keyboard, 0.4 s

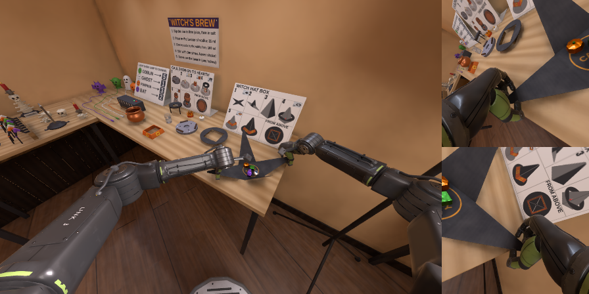R 321 546 519, 13 99 3, -21 0 98, 18, tips 16 21 107, 18 64 108, 6 44 66, -10 42 59, -22 41 54. L -27 546 439, -13 99 -3, 23 0 -97, 18, tips 16 -21 106, 18 -63 108, 6 -44 66, -10 -42 59, -21 -41 53. Base. Head -3 41. Camera 577, 0 66 75, 100 0 0

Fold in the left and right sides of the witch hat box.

R> a7 r19 s2 i1 l5 x15 thumb 1 2 0 middle 0 0 -1 ring 0 1 0 L> d8 r19 w2 k1 j4 x16 thumb 1 -2 -1 index 1 1 -1 middle 0 0 -2 ring 0 -1 -1
